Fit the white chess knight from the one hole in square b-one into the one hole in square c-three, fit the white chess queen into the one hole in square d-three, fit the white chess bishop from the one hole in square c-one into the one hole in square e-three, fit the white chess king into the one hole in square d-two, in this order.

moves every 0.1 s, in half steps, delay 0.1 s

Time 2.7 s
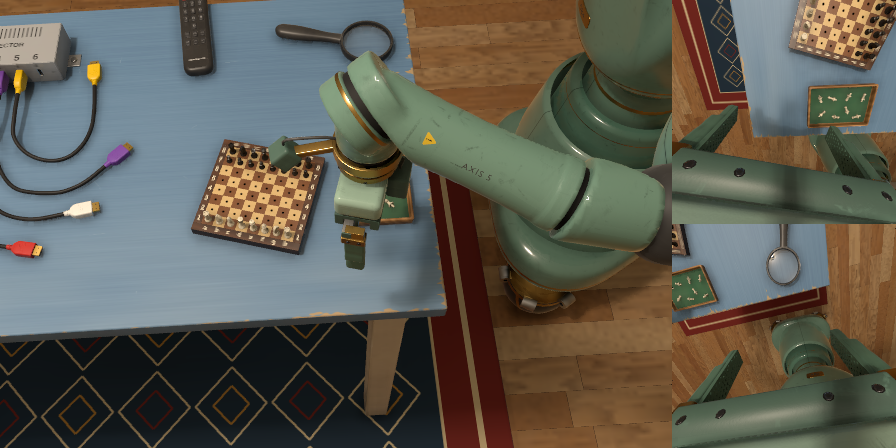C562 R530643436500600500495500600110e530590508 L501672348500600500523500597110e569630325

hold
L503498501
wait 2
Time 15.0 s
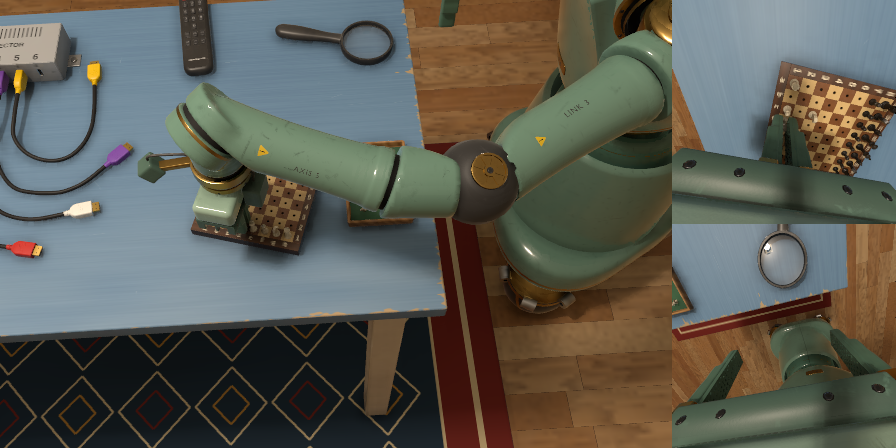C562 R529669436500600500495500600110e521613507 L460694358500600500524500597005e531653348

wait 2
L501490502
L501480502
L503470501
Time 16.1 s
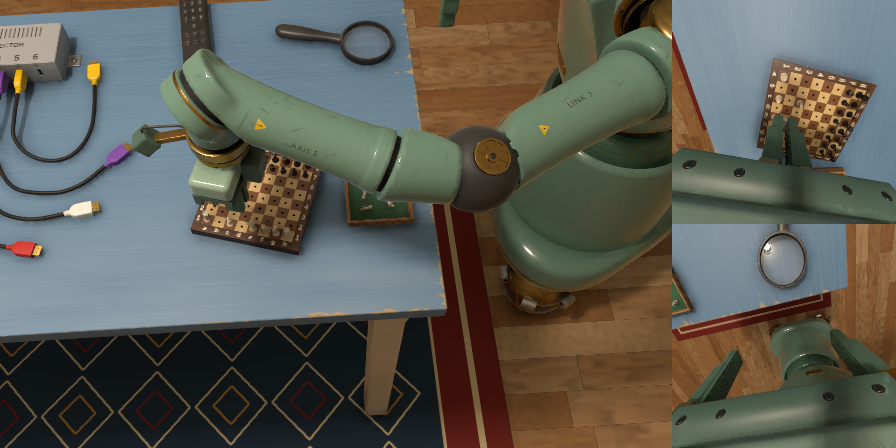C562 R529669436500600500495500600110e521613507 L462685363500600499524501597005e531649348

L505522516
L501528506
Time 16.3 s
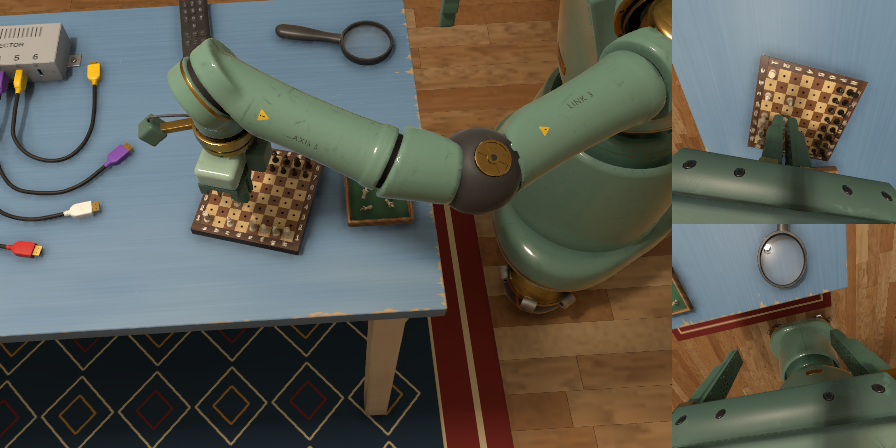C562 R529669436500600500495500600110e521613507 L462687366500600500524500597005e531650348

L501528502
L502518499
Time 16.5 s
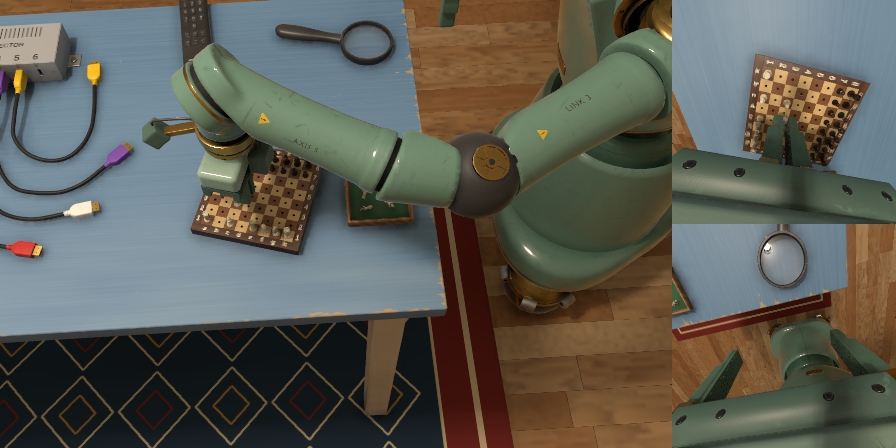C562 R529669436500600500495500600110e521613507 L462691366500600500524500597005e531652348

hold
hold
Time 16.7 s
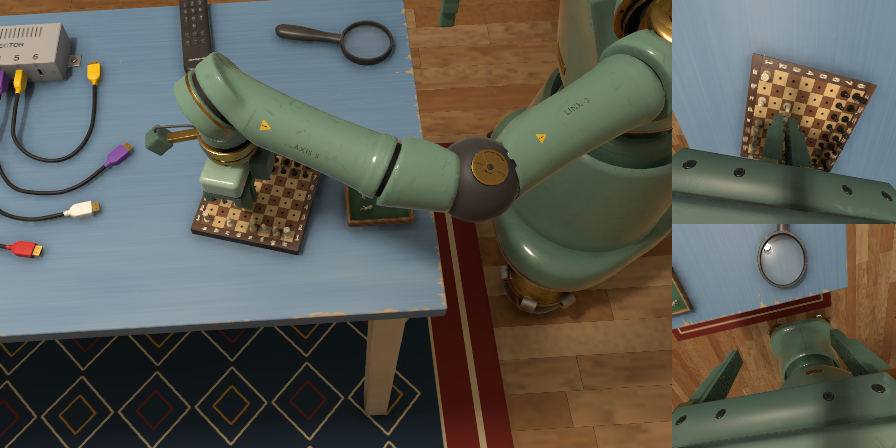C562 R529669436500600500495500600110e521613507 L462692366500600500524500597005e531652348

L501502502
L501504502
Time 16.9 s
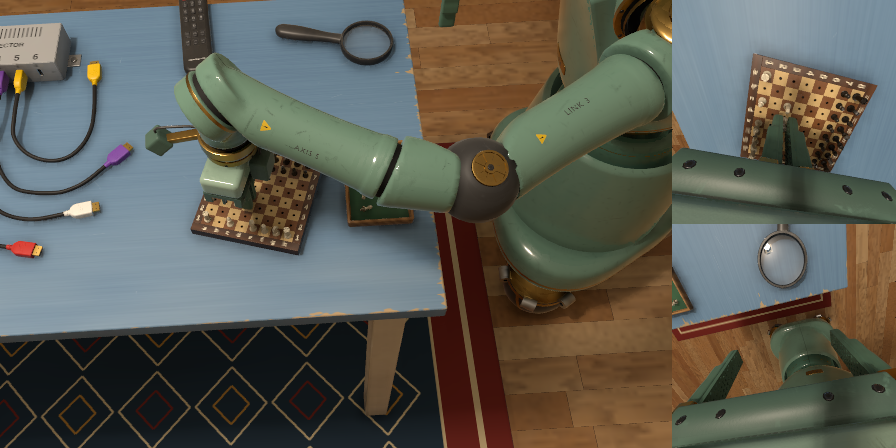C562 R529669436500600500495500600110e521613507 L462693366500600500524500597005e531653348

L501506502500502500500
L503506501
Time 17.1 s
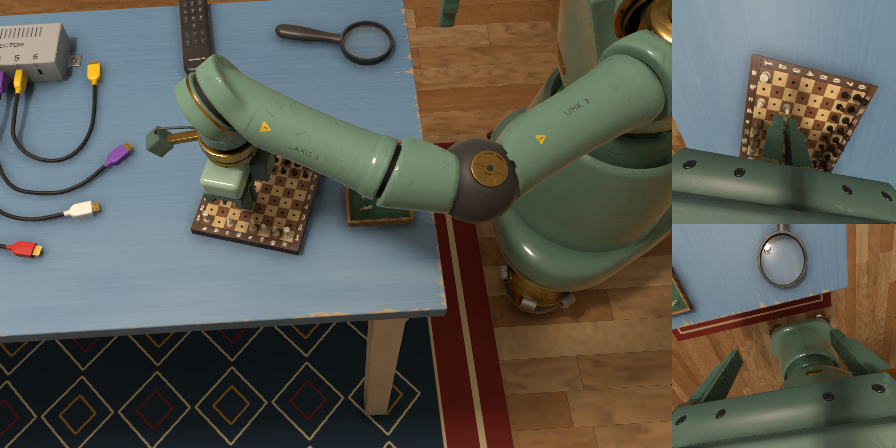C562 R529669436500600500495500600110e521613507 L462693367500600500524500597005e531653348

L502506499
L500506500
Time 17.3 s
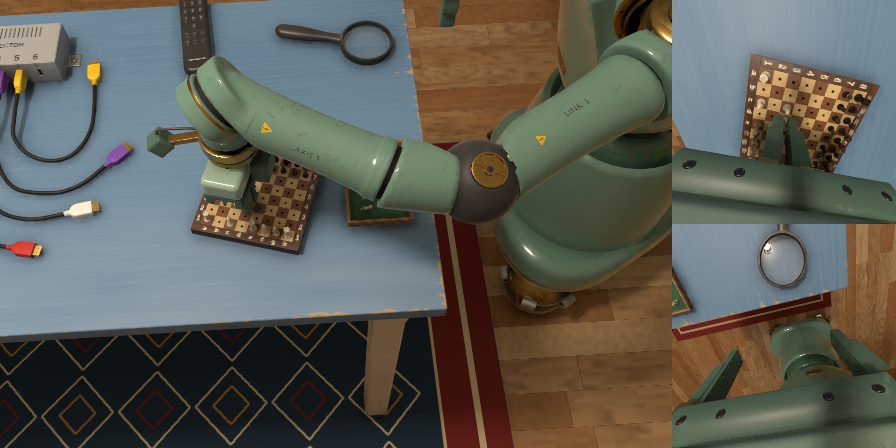C562 R529669436500600500495500600110e521613507 L462694366500600500525500597005e531653348

L500502500
L503500501
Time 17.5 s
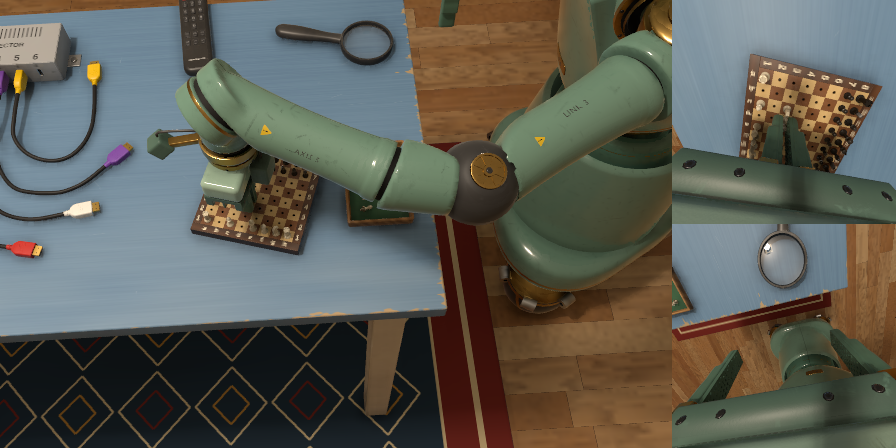C562 R530669436500600500495500600110e521613507 L462695366500600500525500597005e531654348

hold
hold
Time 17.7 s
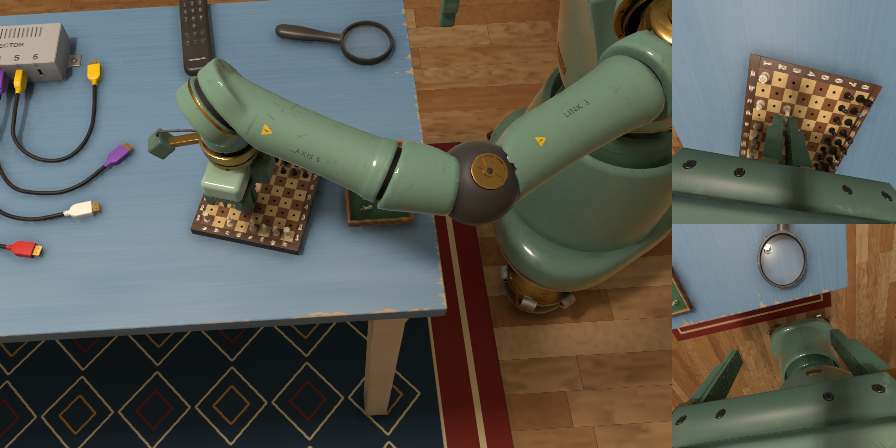C562 R529669436500600500495500600110e521613507 L462695366500600500525500597005e531654348

L501500502500500500511
hold
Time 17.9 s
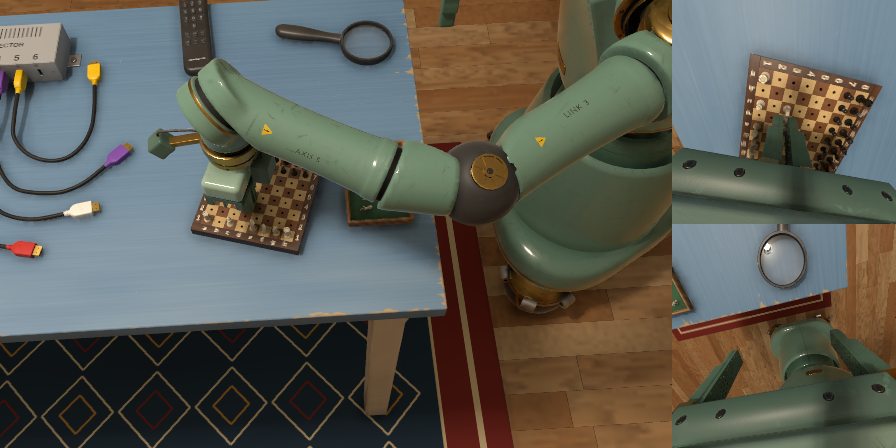C562 R529669436500600500495500600110e521613507 L462695366500600500525500597014e531654348

hold
L502498499
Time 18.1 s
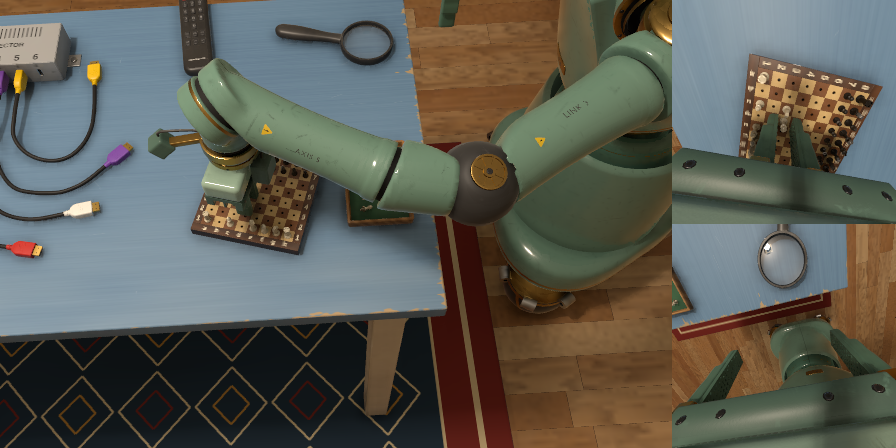C562 R529669436500600500495500600110e521613507 L462695367500600500525500597016e531654348

L502496499
L502484499
L501472502
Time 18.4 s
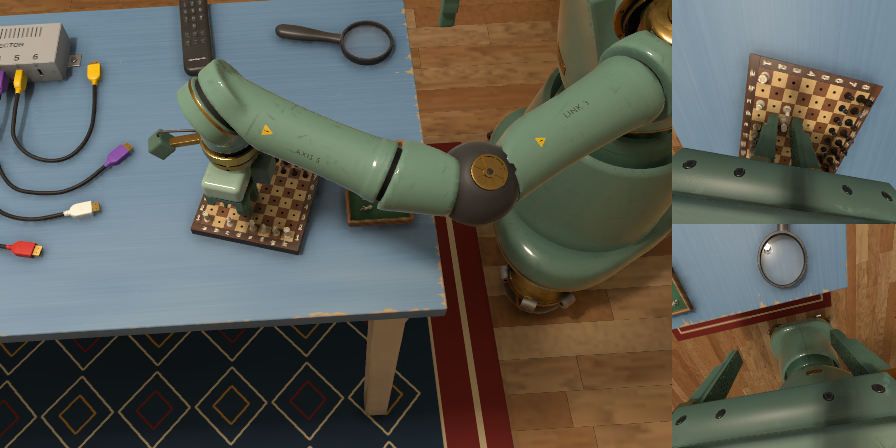C562 R529669436500600500495500600110e521613507 L462694366500600500525500597016e531653348

L500464500
L498464497
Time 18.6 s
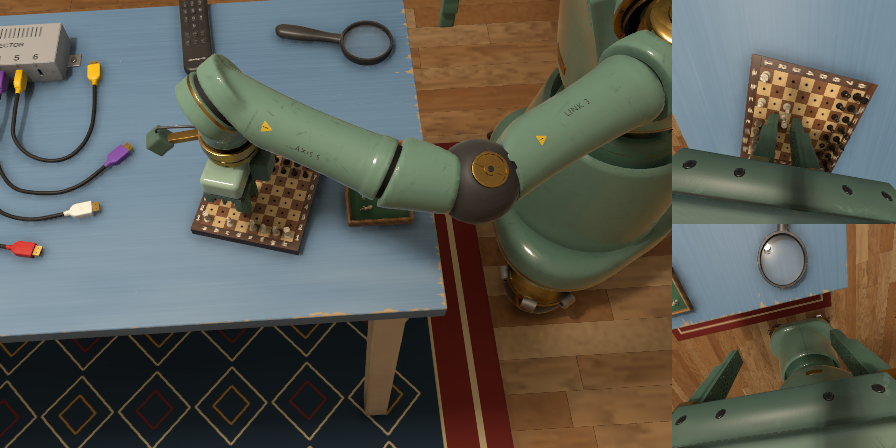C562 R529669436500600500495500600110e521613507 L462691367500600500525500597016e531651348

L488472484
L478486474
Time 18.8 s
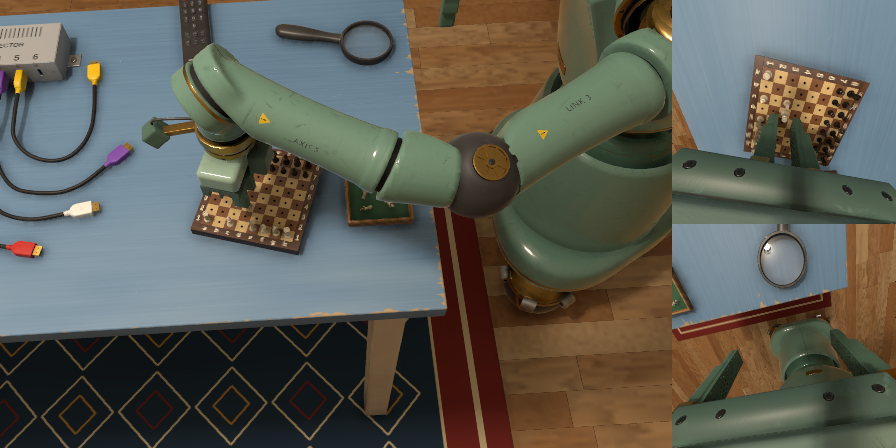C562 R529669436500600500495500600110e521613507 L462687366500600500525500597016e530649349

L476504470
L481516476500500500500
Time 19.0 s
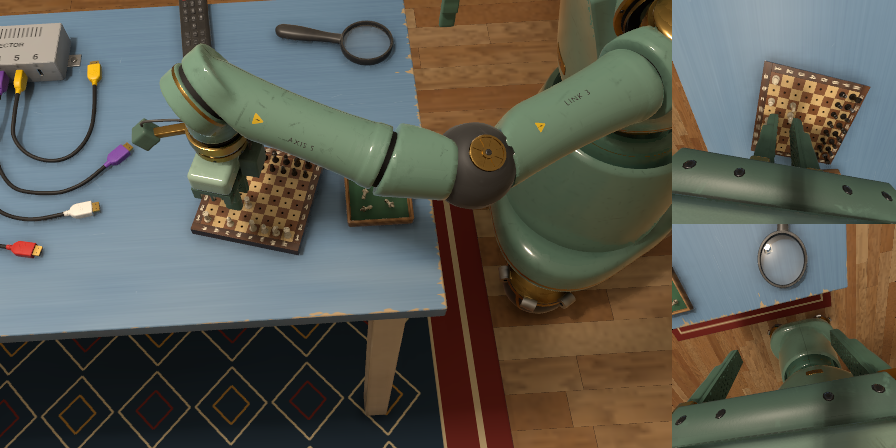C562 R529669436500600500495500600110e521613507 L459686362500600500525500597016e528649352

L491514484
hold
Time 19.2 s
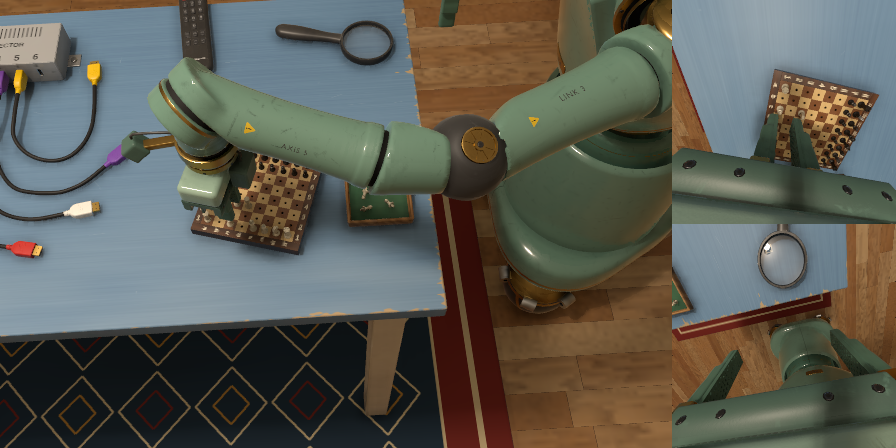C562 R529669436500600500495500600110e521613507 L457688360500600500525500597016e527649354

hold
hold
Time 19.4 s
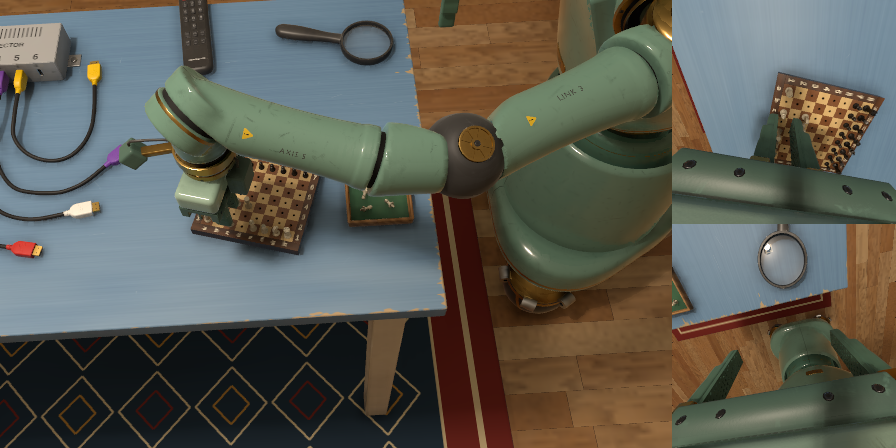C562 R529669436500600500495500600110e521613507 L457689360500600500525500597016e527649354

L500512500
L498524501
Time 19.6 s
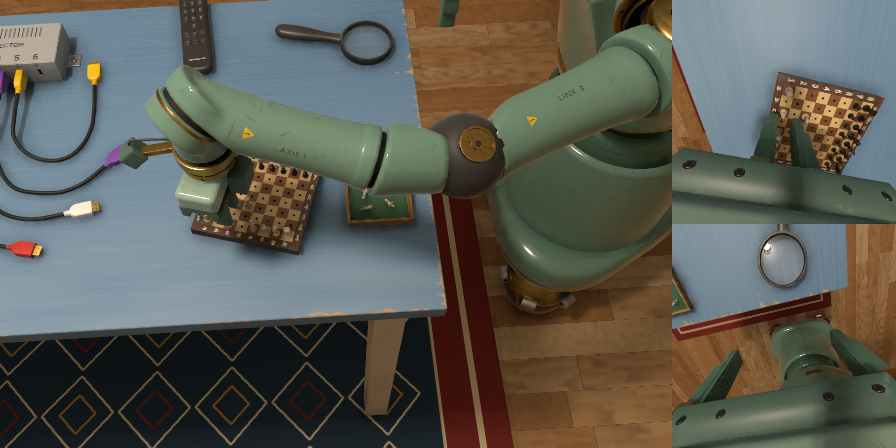C562 R529669436500600500495500600110e521613507 L457689360500600500525500597016e528650354

L498524501
L500520500
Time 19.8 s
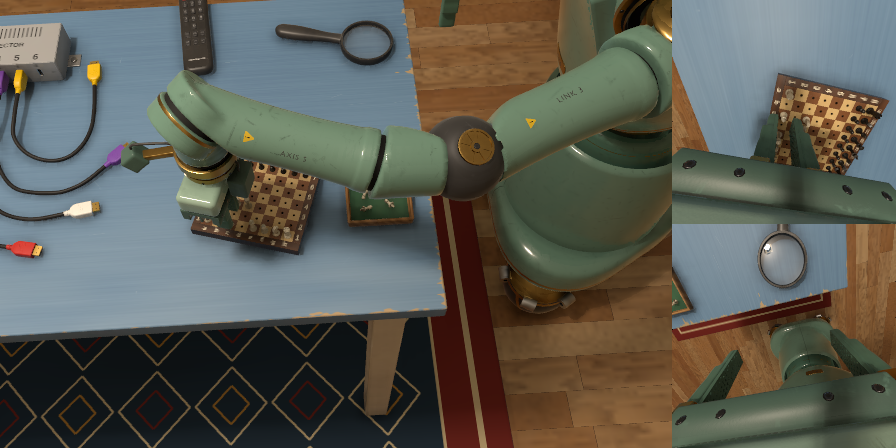C562 R529669436500600500495500600110e521613507 L456692360500600500524500597016e527651354

hold
L502502499
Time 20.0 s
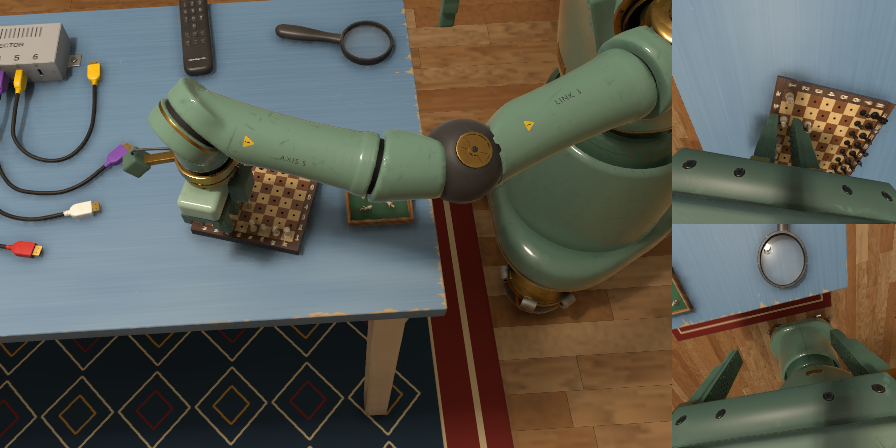C562 R529669436500600500495500600110e521613507 L456694360500600500525500597016e528652354

hold
hold
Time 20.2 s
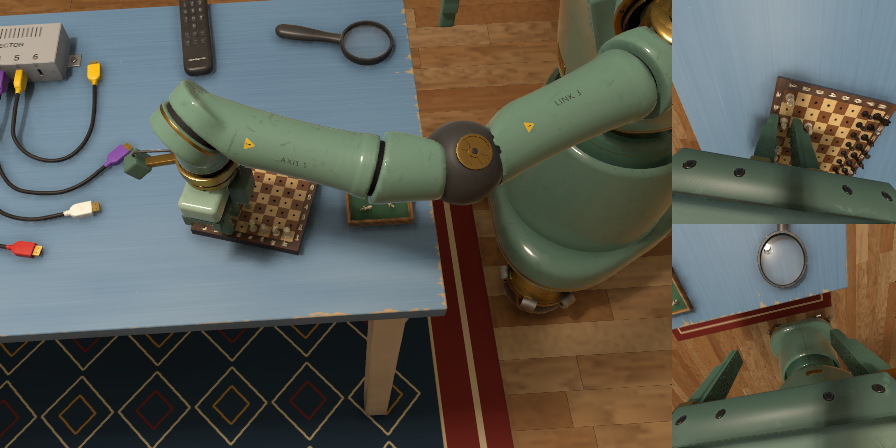C562 R529669436500600500495500600110e521613507 L456694360500600500525500597016e528652353

L503498501498500501484
hold
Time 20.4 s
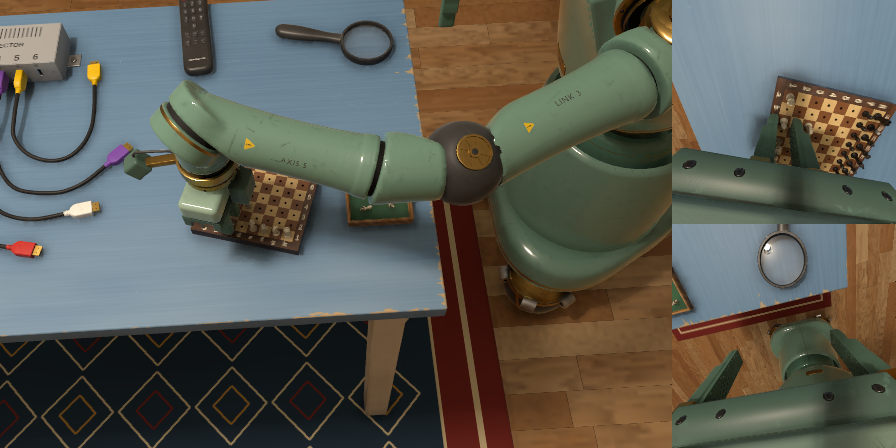C562 R529669436500600500495500600110e521613507 L456694360500600500524500597005e528652353

L500498500500500500500
L500498500
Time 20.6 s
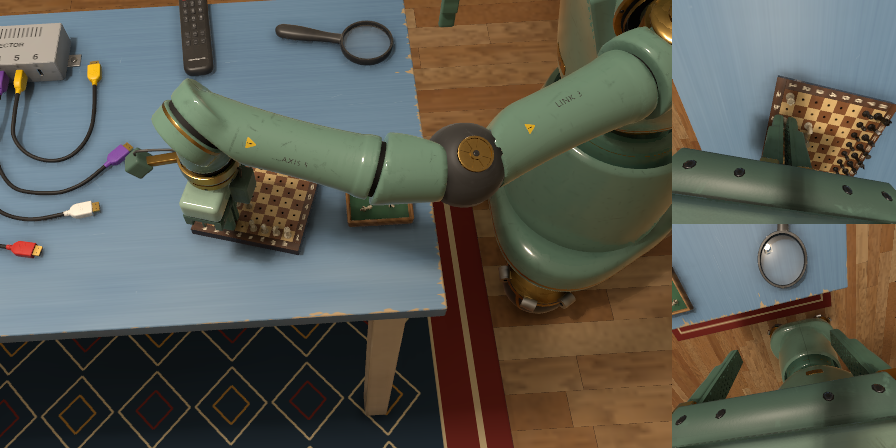C562 R529669436500600500495500600110e521613507 L456694360500600500524500597004e528652353

hold
hold
L503490501
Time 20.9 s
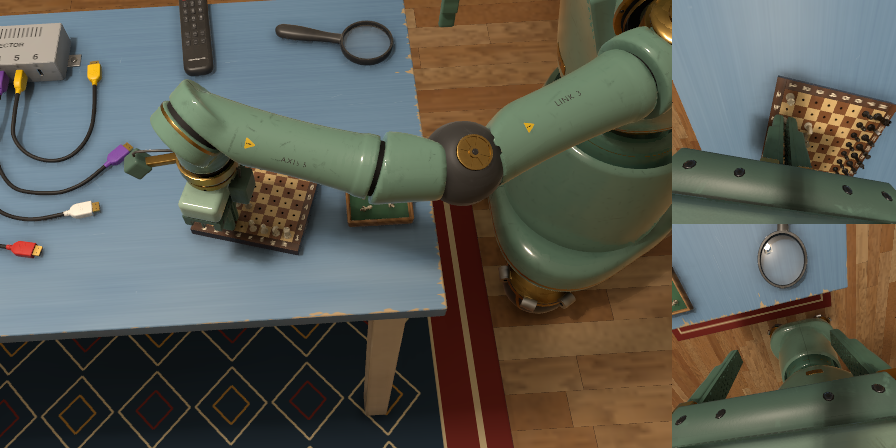C562 R529669436500600500495500600110e521613507 L456694360500600500524500597004e528652353

L503482501
L501470502
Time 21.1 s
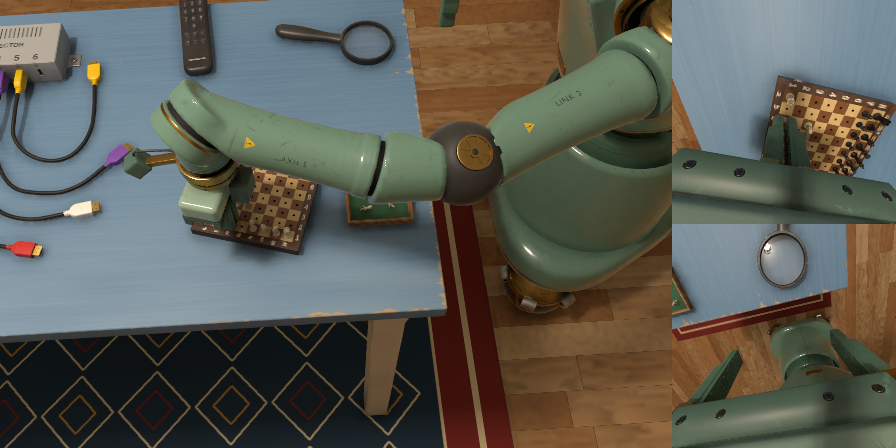C562 R529669436500600500495500600110e521613507 L456693360500600500524500597004e528651353

L502464503
L511466507
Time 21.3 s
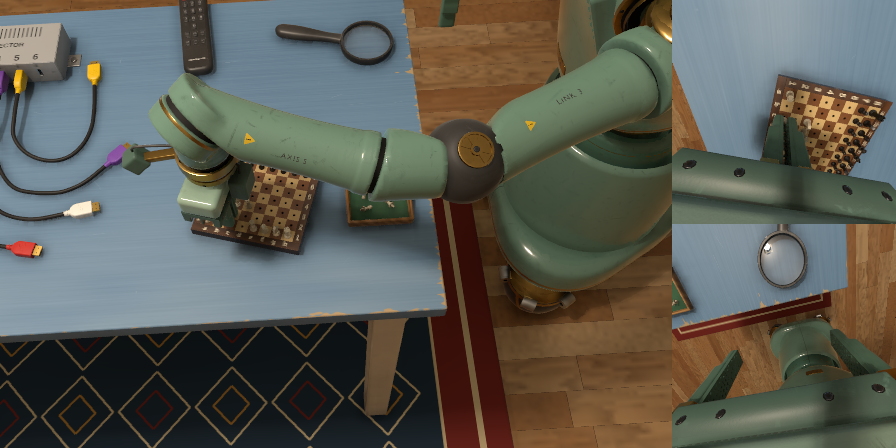C562 R529669436500600500495500600110e521613507 L456690360500600500525500597004e527649354

L524472514
L535484521
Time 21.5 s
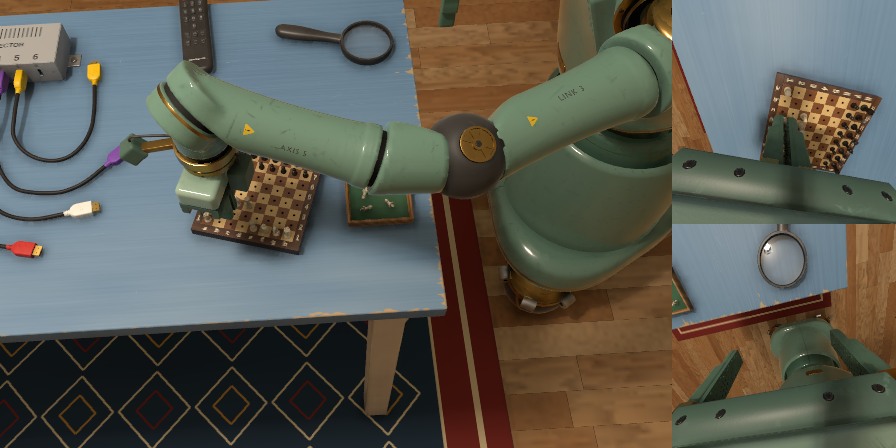C562 R529669436500600500495500600110e521613507 L458686361499600499524501597004e529648351

L543498526
L535512521
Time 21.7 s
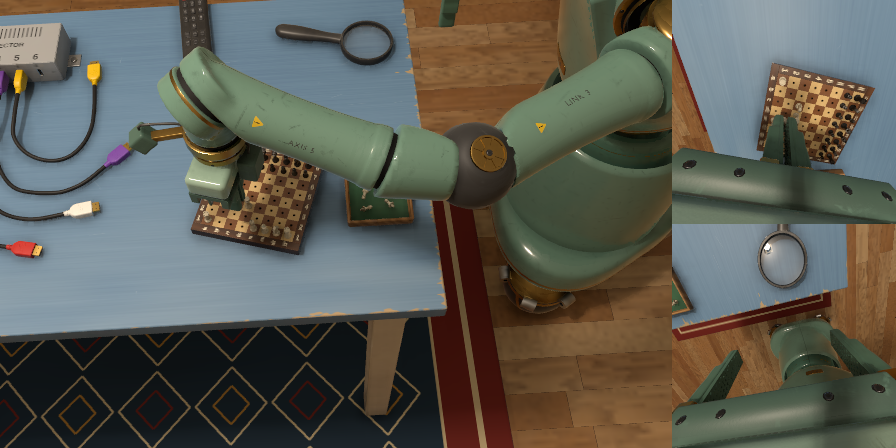C562 R529669436500600500495500600110e521613507 L462685363499600499524501597004e532649347

L520522511
L510530506
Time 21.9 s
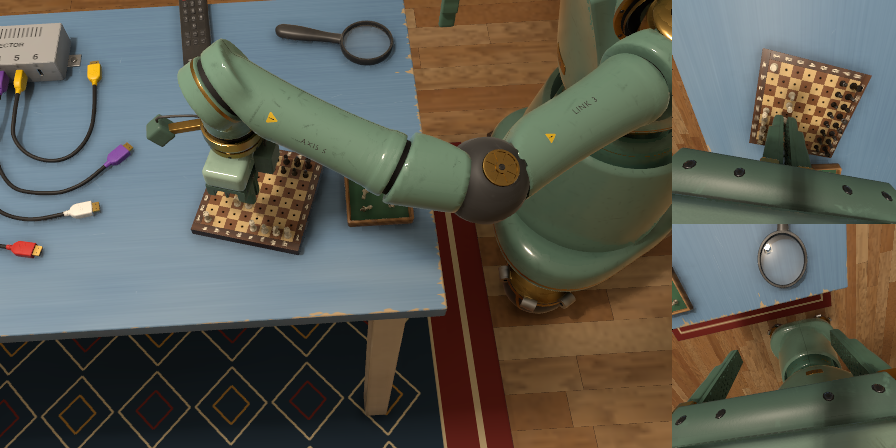C562 R530669436500600500495500600110e521613507 L465687365499600499525501597004e533650345

L504530502
L501518502
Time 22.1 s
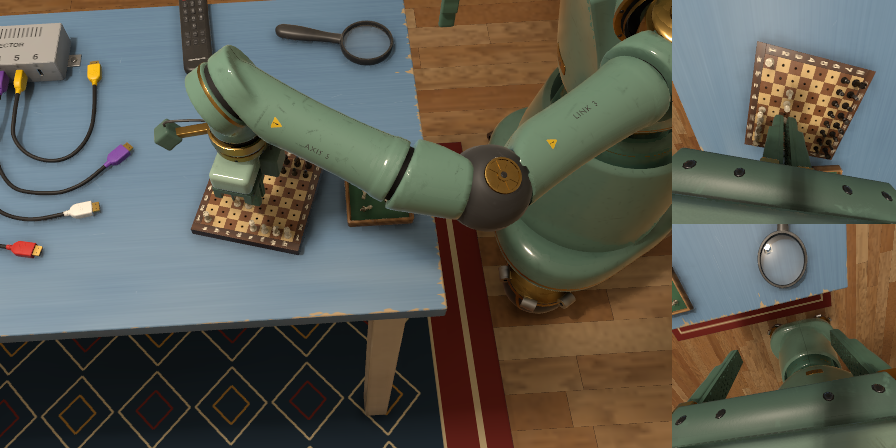C562 R529669436500600500495500600110e521613507 L466691366500600500524500597004e534652344

hold
hold
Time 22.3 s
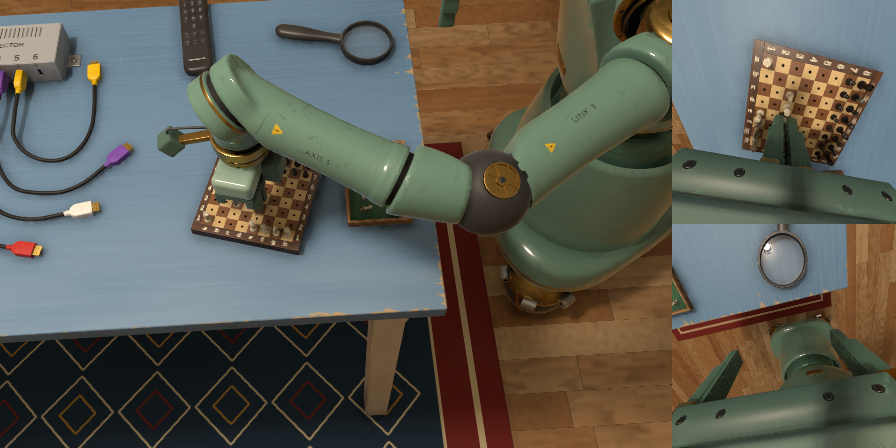C562 R529669436500600500495500600110e521613507 L466692366500600500524500597004e534653344

L502498499
hold
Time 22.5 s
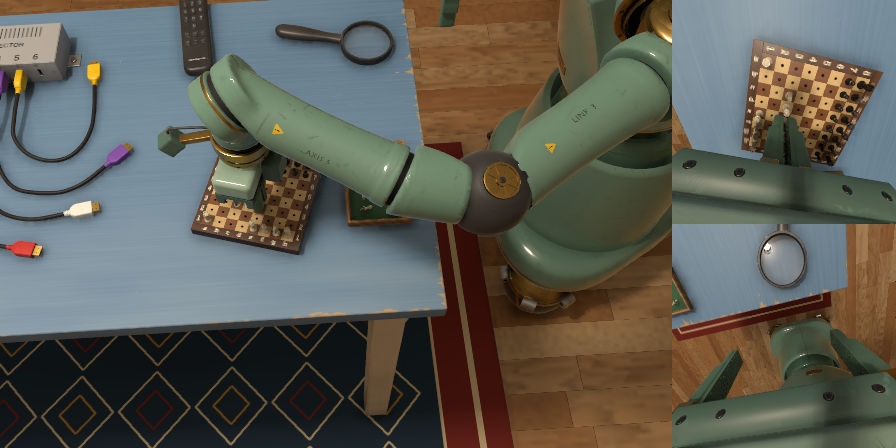C562 R529669436500600500495500600110e521613507 L466692366500600500524500597004e534653344

L503502501
L503506501
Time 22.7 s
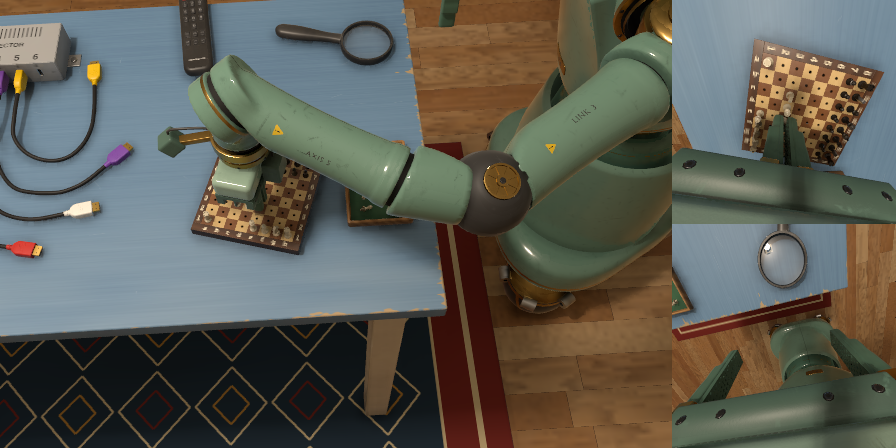C562 R529669436500600500495500600110e521613507 L466693366500600500524500597004e534653344

L503506501
L500504500
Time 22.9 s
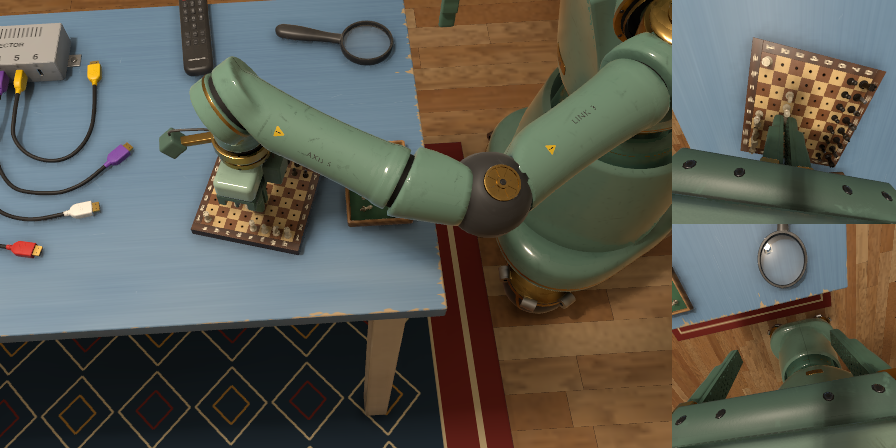C562 R529669436500600500495500600110e521613507 L466694366500600500525500597004e534654344

L500506500
L503506501
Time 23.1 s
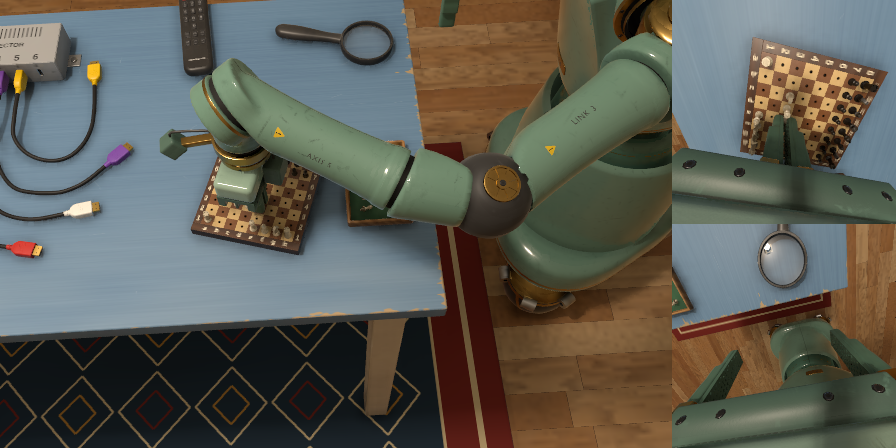C562 R529669436500600500495500600110e521613507 L466694366500600500524500597004e534654344

L503502501
hold
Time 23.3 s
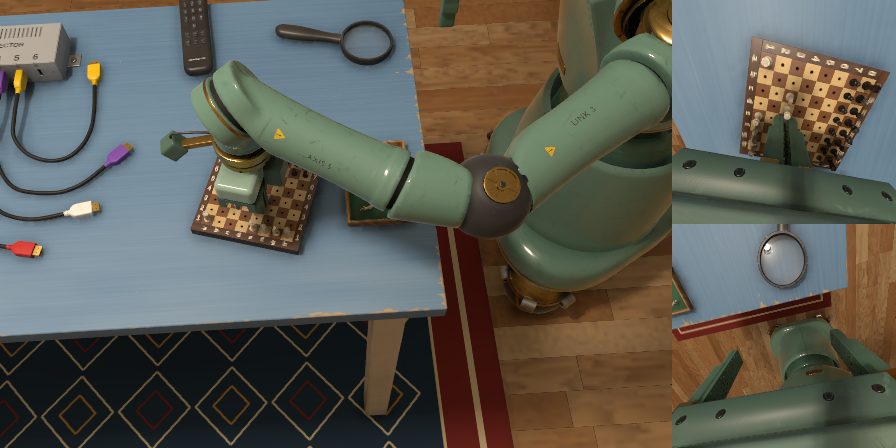C562 R529669436500600500495500600110e521613507 L466695366500600500524500597004e534654344

hold
L500500500500500500512
hold
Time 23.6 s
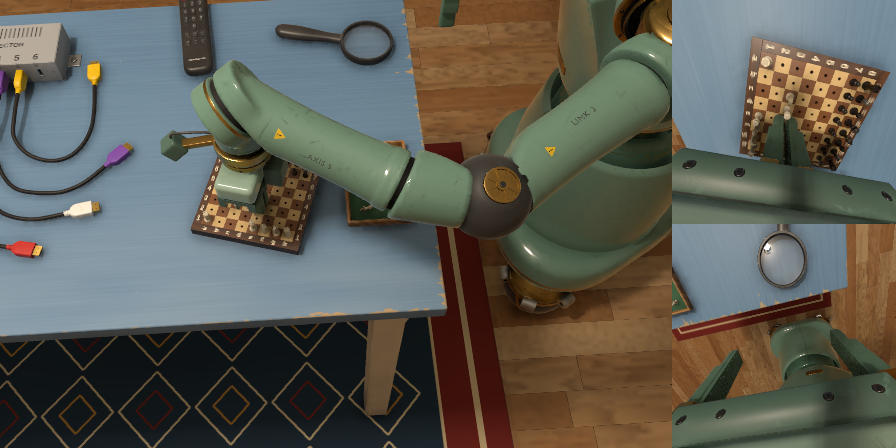C562 R529669436500600500495500600110e521613507 L466695366500600500524500597007e534654344

hold
L503498501
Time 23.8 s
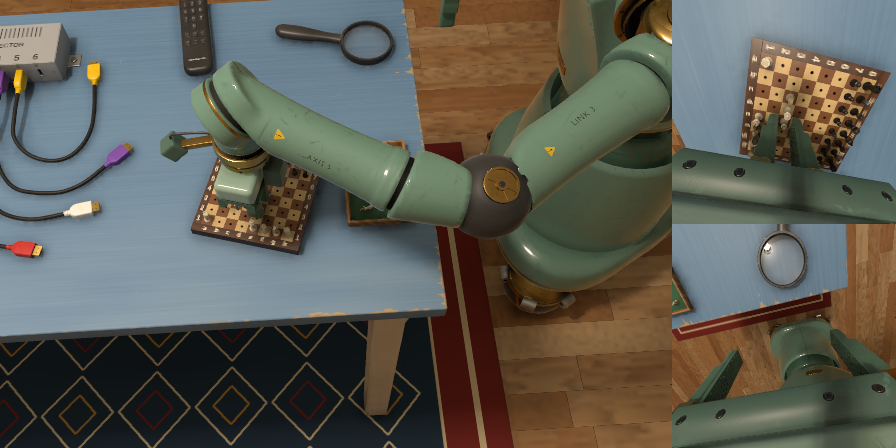C562 R529669436500600500495500600110e521613507 L466695366500600500524500597016e534654344

L503492501
L502480499
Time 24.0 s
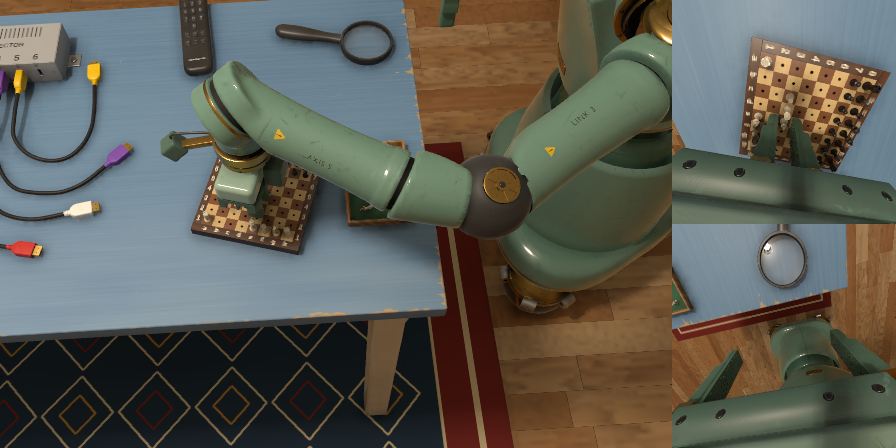C562 R529669436500600500495500600110e521613507 L466694366500600500524500597016e534654344

L500468500
L500460500
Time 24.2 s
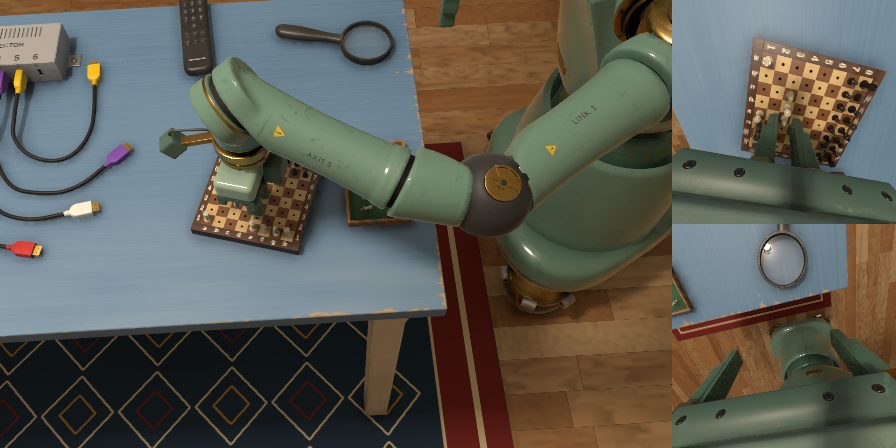C562 R529669436500600500495500600110e521613507 L466691365500600500524500597016e534652344

L499466491
L495478475
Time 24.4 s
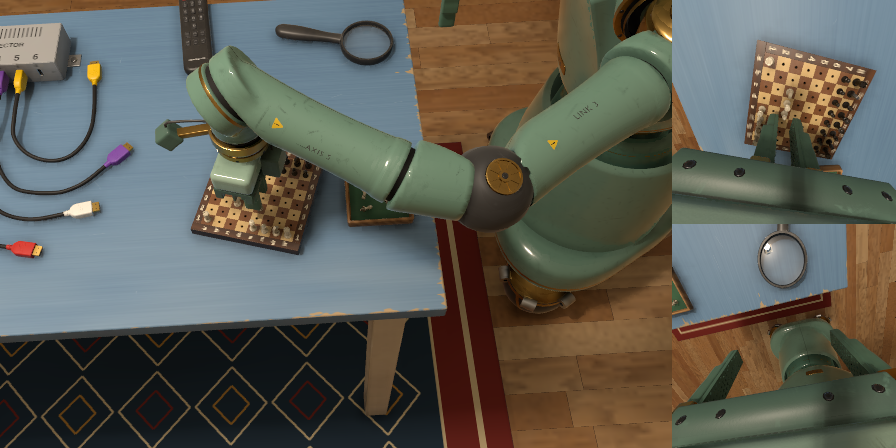C562 R529669436500600500495500600110e521613507 L466687365500600500524500597016e534650344

L491494466
L491510468
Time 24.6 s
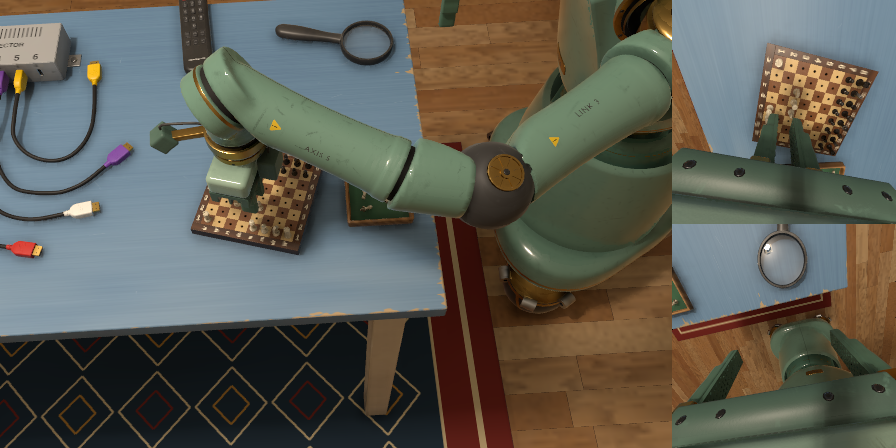C562 R529669436500600500495500600110e521613507 L465687361500600500524500597016e533650345

L494516478
L498508489500500500500
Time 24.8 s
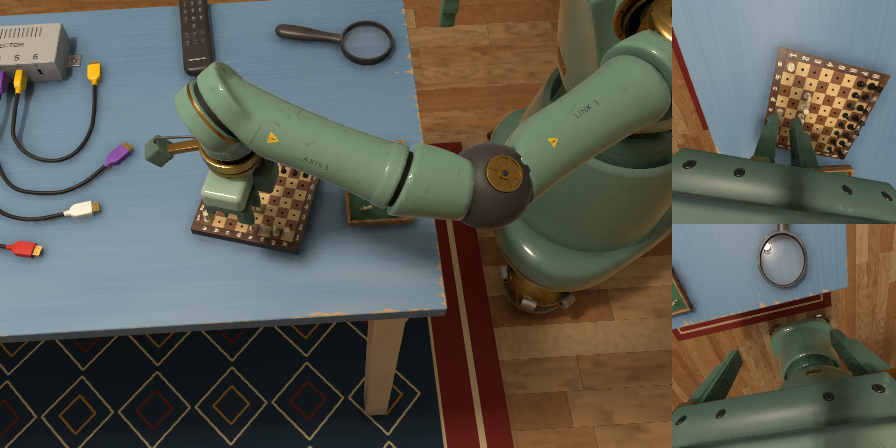C562 R529669436500600500495500600110e521613507 L464688358500600500524500597016e533651345

hold
hold
